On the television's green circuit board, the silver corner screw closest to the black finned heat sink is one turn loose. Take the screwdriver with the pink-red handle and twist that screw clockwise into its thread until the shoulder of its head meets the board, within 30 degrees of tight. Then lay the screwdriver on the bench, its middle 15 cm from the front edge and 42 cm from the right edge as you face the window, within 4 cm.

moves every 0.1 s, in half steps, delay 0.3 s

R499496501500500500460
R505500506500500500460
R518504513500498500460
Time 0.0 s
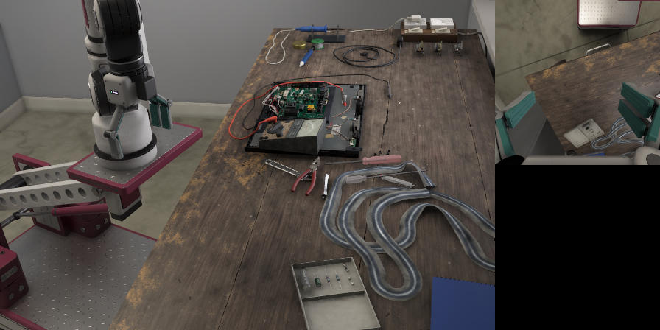C531 R441628493500600500551500586120e411545573

R540510526500494500460
R564516539500492500460
R582520547499490499460
R590522553499488499470
R596522556500488500500
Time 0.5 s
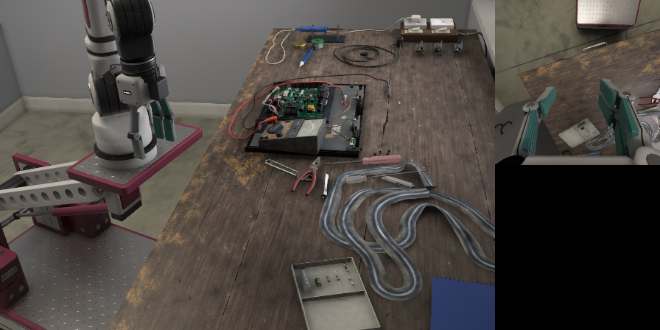C531 R452632500500600500547500588046e413545574

R597520557500490500500
R596520556501490499500
R597518557501488499500
R597518557500488497500
R597518557499488499500
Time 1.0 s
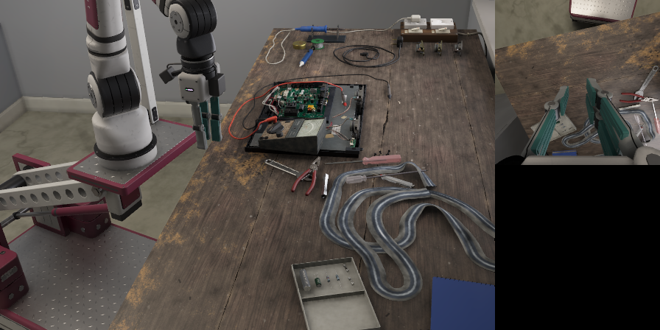C531 R475638513500600500539500592028e418546573

R596516556500488500500
R596516556501488499500
R597518557500488497500
R596520556500490497500
R596520556499490499500
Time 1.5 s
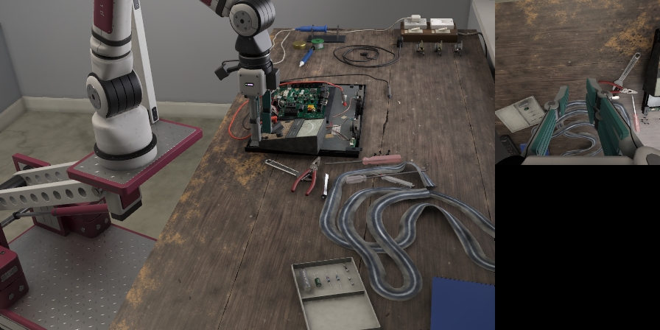C531 R502643529499600500528500596028e430550568

R596520556500488500500
R594522554501488499500
R596526556500488497500
R594528554499488499500
R591528554499488499500
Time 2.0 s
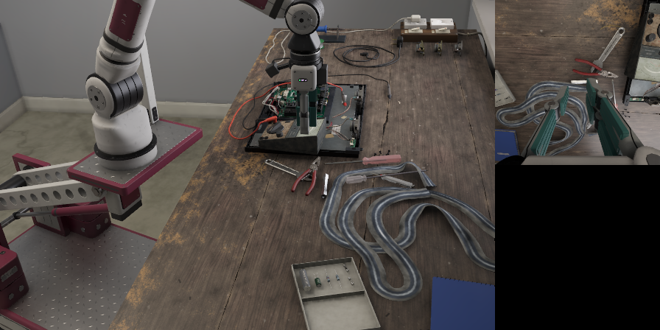C531 R529650545499600501518500598028e449558564

R593534553500488497500
R590538553500490497500e576564503
R587546550499490499500
R582552547500488497500
R569554542501490499500
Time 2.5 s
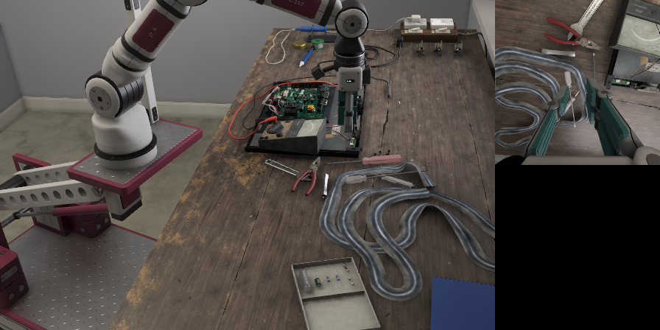C531 R557661562499600500506500600028e470573565

R557554532500492500500
R537542523499492499500
R519526512
R508512503500498497500
hold
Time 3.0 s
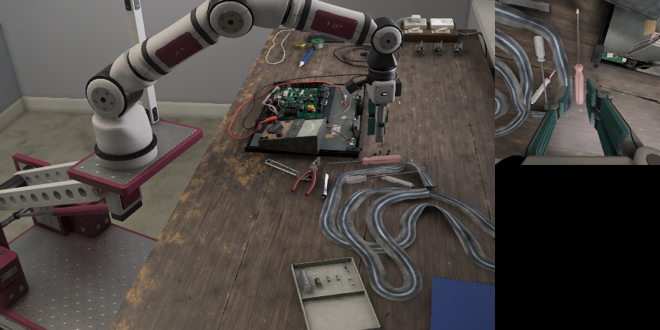C531 R572674571499600500498500600028e487591569

hold
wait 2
R497494500
R496492498
R496492498
hold
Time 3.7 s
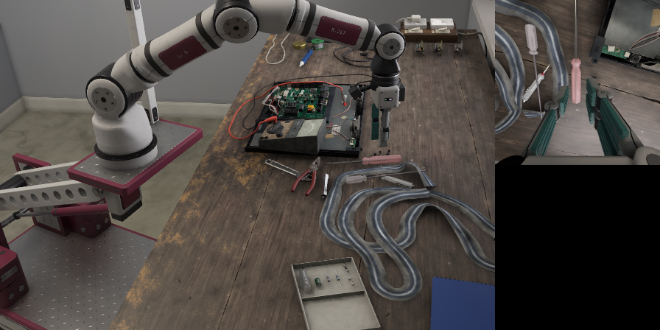C531 R573676572500600500497500600028e488593569

hold
R500504500
R501514499500498500500
R506528497
R507536496500498500500
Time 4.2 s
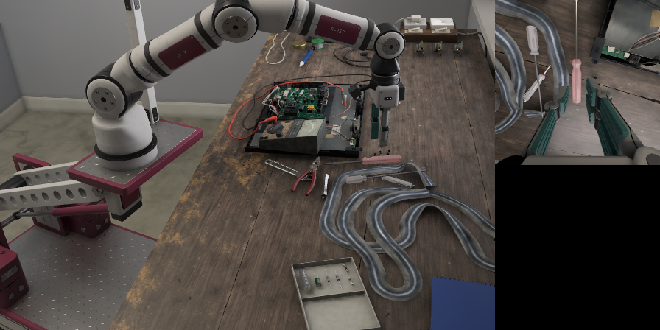C531 R573677571500600500497500600028e488593569

R506536497
R501530499501498499500
R500526500
R500520500
R499514501
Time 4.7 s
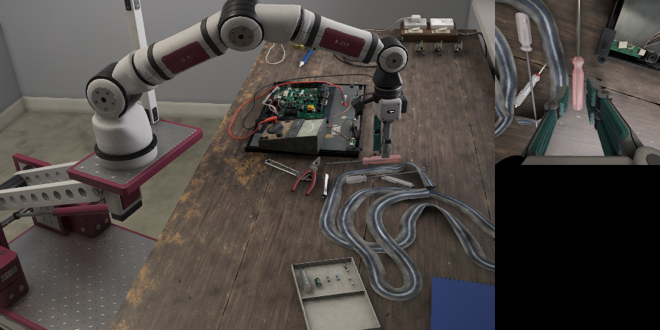C531 R575687571500600500495500600028e491598569

R497508500
hold
hold
hold
hold
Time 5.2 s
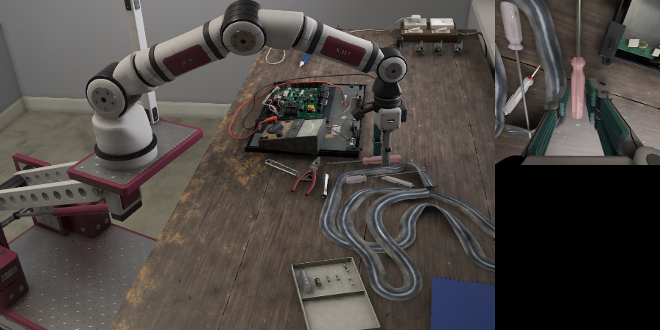C531 R575690571500600500495500600028e491600568

hold
R499496501
hold
R499496501
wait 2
R497494500
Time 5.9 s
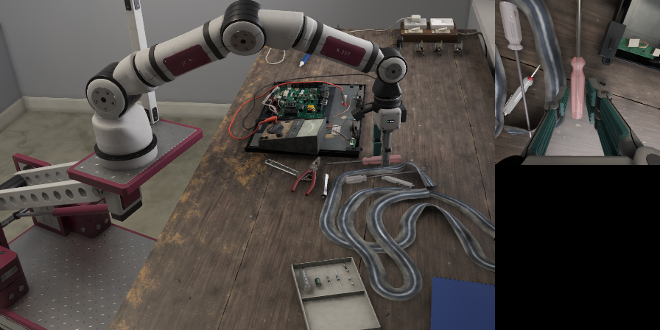C531 R575690571500600500495500600028e491600568

R497492500
hold
hold
hold
R497496500500500500488
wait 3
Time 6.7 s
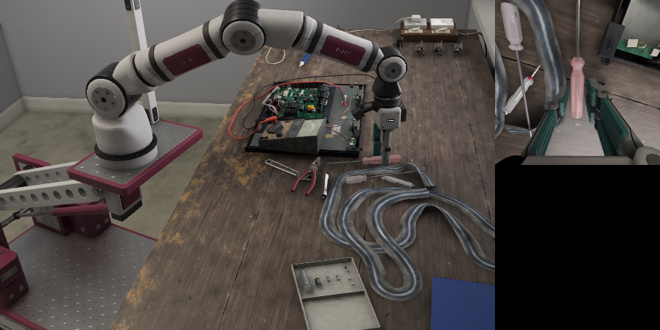C531 R575690571500600500495500600028e491600568

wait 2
R500482500500500492500
R499458501501500475500
R499436501501498460500
R499424501505498452500
R499420501506498445500
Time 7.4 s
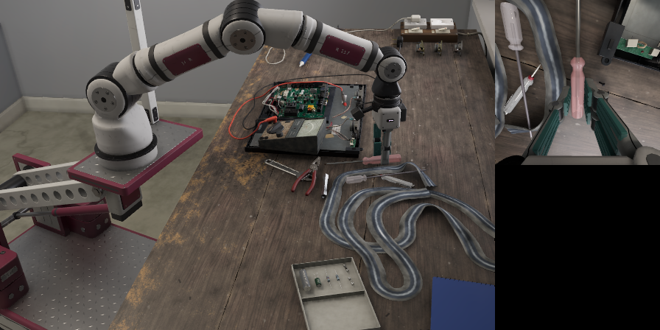C531 R575687571508600501495500600019e488593567

R497416503506496439500
R497420503507494434500
R500426503505494429500
R500438503505494429500
R501450504505494429500
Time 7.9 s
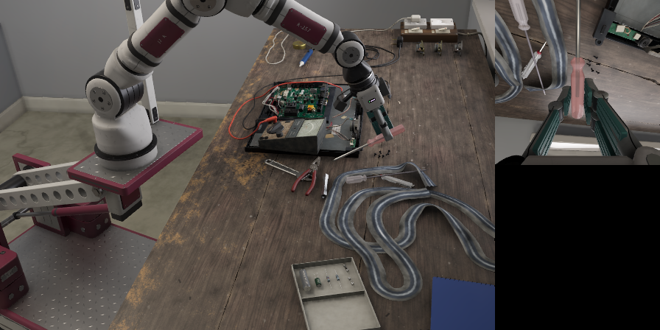C531 R575667572557582507492498600019e465570563

R503464500505494429500e506518465
R504476499507494431500
R504490496507494437500
R504502493506496439500
R504510493506496445500
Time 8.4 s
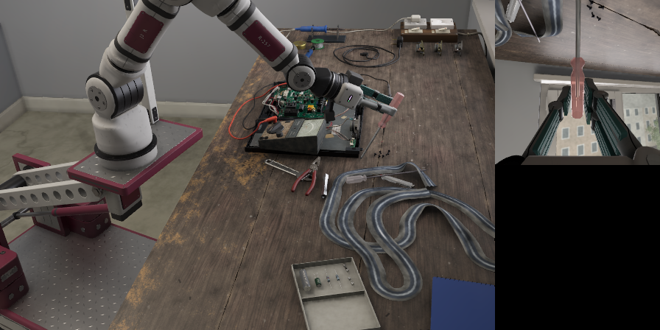C531 R575656572592536513486499599019e461570554

R504512493506494454500
R496512493505496468500
R480512494
R468510495
R463508493
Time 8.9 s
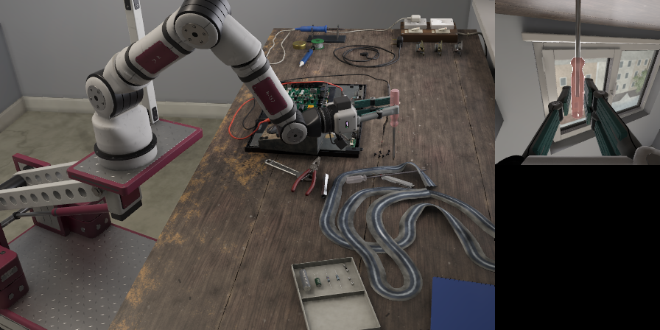C531 R576658570597486518482500598019e473591541

R463514493500500506500
R465516494500500508500
R468514497497500517500
R475508499495502530500
R479502503493506539500
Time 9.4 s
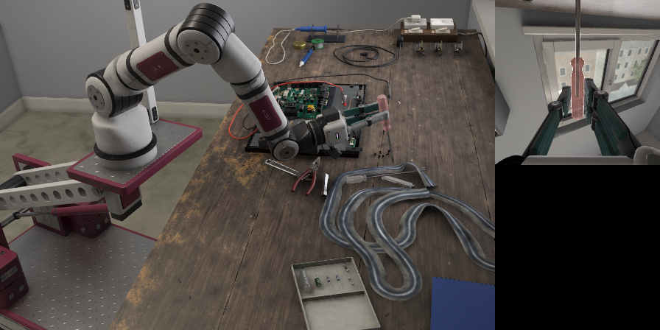C531 R568660568597485518482500598020e471591538

R479502503493506542500
R479502503494506544500
R481502504496508542500
R483502505496508539500
R483504505496506539500
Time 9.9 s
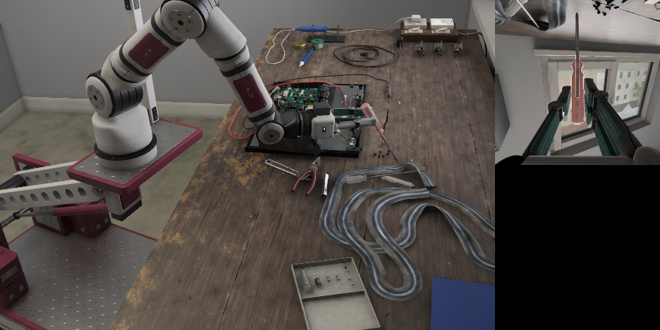C531 R561663568597519514486500599020e461574547

R483504505497506541500
R484502504497506541500
R486504505497506541500
R486506505497506541500
R488504505499506531500
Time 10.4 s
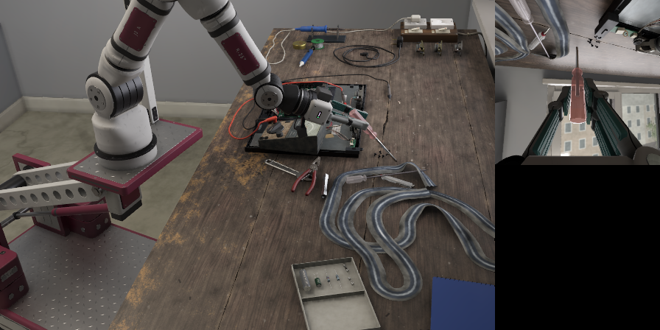C531 R557665569584554507492500600020e453561561

R491500503
R496498501500500503500
hold
hold
hold
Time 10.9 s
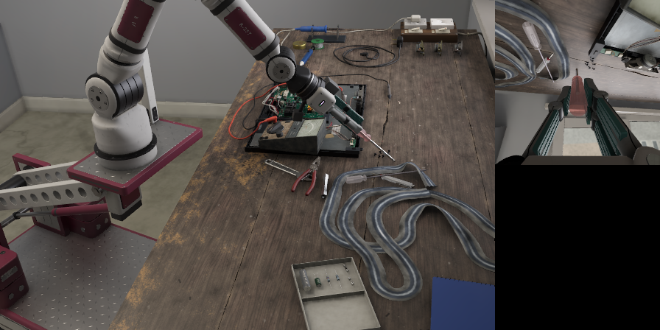C531 R555666570571570503495500600019e451558567

R500488500500500500490
R499478501
R497472500
R497472500
R497480500
hold
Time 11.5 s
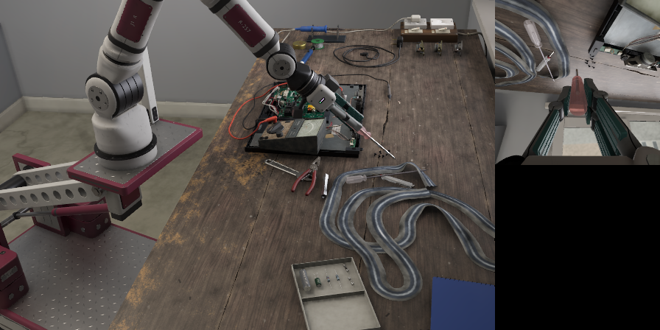C531 R555663570571571503495500600019e449557567

hold
hold
hold
R499486501493494501500
R498474504487486504500
R497458511477476508500
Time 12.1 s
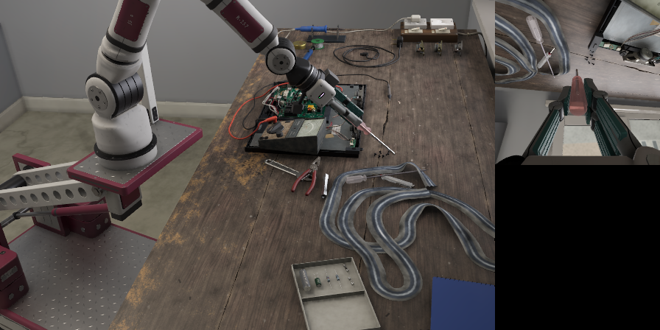C531 R555661570571571504495500600019e448557567

R494446517467464509500
R488438525460456510500
R485440528459452511500
R480442532460448513500
R479446533461448511500
